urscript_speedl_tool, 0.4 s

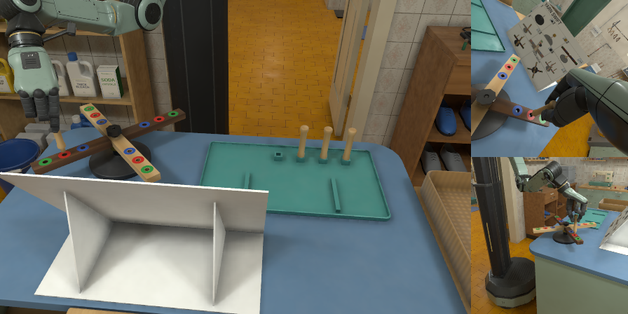R -411 454 716, -8 100 -5, 43 -2 -90, 3, tips 20 39 149, 21 69 150, 8 54 76, -13 51 67. Camera 1480, 0 61 79, 100 0 0

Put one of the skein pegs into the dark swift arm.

speedl(in_tool([0.003, -0.003, 0.032, -0.01, 0.02, -0.02]), a=5)
rq_move(255)
set_thumb([0.000, 0.000, 0.000])
set_index([0.000, 0.000, 0.000])
set_middle([0.000, 0.000, 0.000])
set_ring([0.000, 0.000, 0.000])
